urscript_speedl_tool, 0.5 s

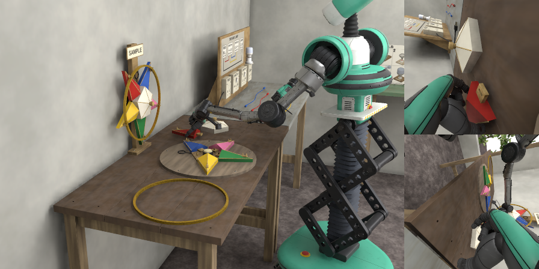R 372 626 2216, -60 76 24, -35 1 -94, 45, tips 16 6 124, 15 88 126, 7 43 74, -9 40 66, -21 39 59. L -56 702 2070, -60 77 23, -37 0 -93, 41, tips 15 -7 125, 15 -83 126, 6 -43 74, -10 -40 66, -22 -39 60. Base. Camera 720, 0 33 95, 100 0 0

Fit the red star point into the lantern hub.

speedl(in_tool([0.000, 0.000, 0.000, 0.00, 0.00, 0.00]), a=5) # right
rq_move(137) # right
set_thumb([0.000, 0.000, 0.000]) # right
set_index([0.000, 0.000, 0.000]) # right
set_middle([0.000, 0.000, 0.000]) # right
set_ring([0.000, 0.000, 0.000]) # right
set_little([0.000, 0.000, 0.000]) # right
speedl(in_tool([0.000, 0.000, 0.000, 0.00, 0.00, 0.00]), a=5) # left
rq_move(196) # left
set_thumb([0.001, -0.024, -0.001]) # left
set_index([0.001, 0.025, -0.002]) # left
set_middle([0.000, 0.000, -0.010]) # left
set_ring([0.000, 0.000, -0.009]) # left
set_little([0.001, 0.000, -0.007]) # left
set_base([0.000, 0.000, 0.000])
